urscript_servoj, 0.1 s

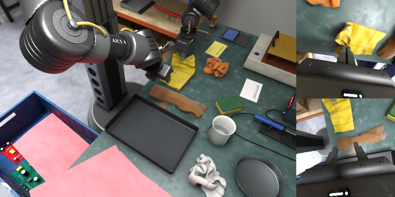R joints 57 38 -111 105 -29 -19 50, 359 -133 143, 0 47 -88, 100 0 0, 51. L joints 56 12 -116 89 -53 -31 -17, 344 92 72, 0 -4 -100, -1 -100 4, 3. Torso joints 945. Base. Camera 637 -634 741, -35 51 -79, 83 56 0
servoj([1.0011, 0.6613, -1.9313, 1.8382, -0.5133, -0.3233, 0.8641]) # right
rq_move(136) # right
servoj([0.9853, 0.2092, -2.0262, 1.5565, -0.9249, -0.5492, -0.2938]) # left
rq_move(248) # left
set_torso([0.945])
set_base([0.000, 0.000, 0.0000])

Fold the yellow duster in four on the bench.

servoj([0.9882, 0.1685, -2.0185, 1.5341, -0.9697, -0.5425, -0.2646]) # left
rq_move(254) # left
set_base([0.000, 0.000, -0.0001])
